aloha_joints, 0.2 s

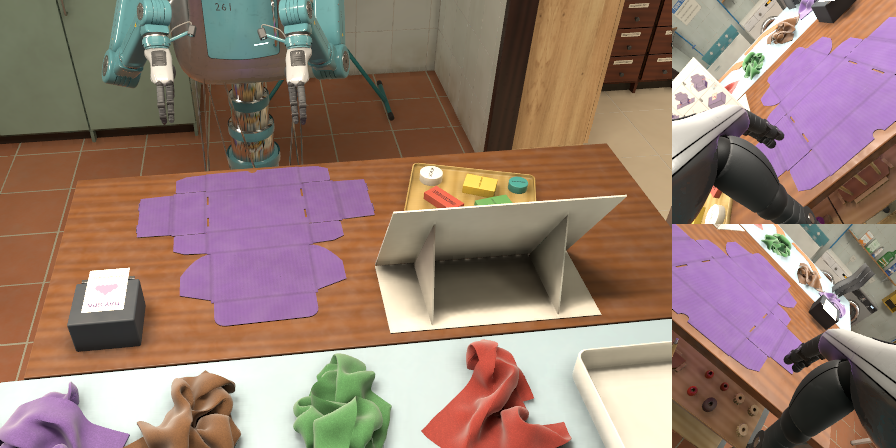R joints 23 19 -20 139 11 -113 30, 406 -188 987, 0 0 -100, 100 0 0, 96, tips 15 -12 123, 21 106 124, 4 106 125. L joints 29 1 -23 125 -5 -112 21, 458 119 992, 0 0 -100, -100 0 0, 96, tips 15 12 123, 21 -106 124, 4 -106 125. Torso joints 343. Base. Camera 1976 26 1866, -77 10 -63, 13 99 0
[0.511, 0.016, -0.409, 2.174, -0.084, -1.951, 0.371, 1.00, 0.015, 0.012, 0.123, 0.021, -0.106, 0.124, 0.004, -0.106, 0.125, 0.395, 0.337, -0.346, 2.433, 0.191, -1.977, 0.522, 1.00, 0.015, -0.012, 0.123, 0.021, 0.106, 0.124, 0.004, 0.106, 0.125, 0.343, 0.000, 0.000, 0.000]

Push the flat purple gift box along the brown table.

[0.526, 0.006, -0.405, 2.198, -0.089, -1.982, 0.363, 1.00, 0.015, 0.012, 0.123, 0.021, -0.106, 0.124, 0.004, -0.106, 0.125, 0.428, 0.378, -0.369, 2.460, 0.228, -1.992, 0.577, 1.00, 0.015, -0.012, 0.123, 0.021, 0.106, 0.124, 0.004, 0.106, 0.125, 0.317, 0.000, 0.000, 0.000]
